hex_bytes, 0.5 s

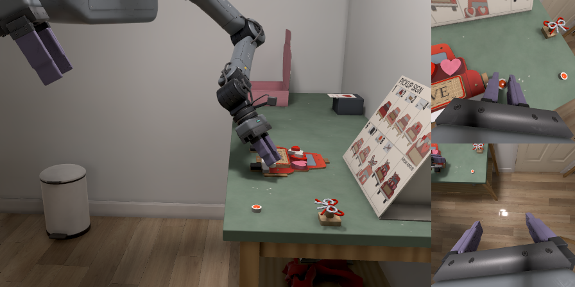R -249 95 687, 43 90 6, 16 -1 -99, 94. L 156 393 1118, 53 78 -35, -55 0 -83, 22. Camera 456, 0 30 95, 100 0 0

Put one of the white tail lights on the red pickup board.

80080180080080080000070E52C888800800800E22
